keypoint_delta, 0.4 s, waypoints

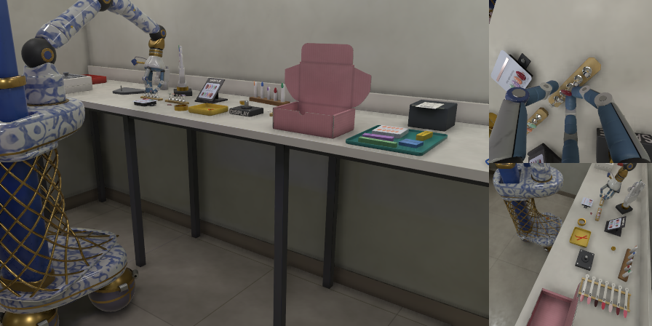R -413 314 2072, -12 96 -24, 43 27 86, 16, tips 0 -30 147, 8 6 147, -7 5 147. Base. Camera 1153, 0 30 95, 100 1 0

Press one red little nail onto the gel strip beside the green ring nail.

R500500502503501503499499495t500500500i500500500m501499500 B500500500
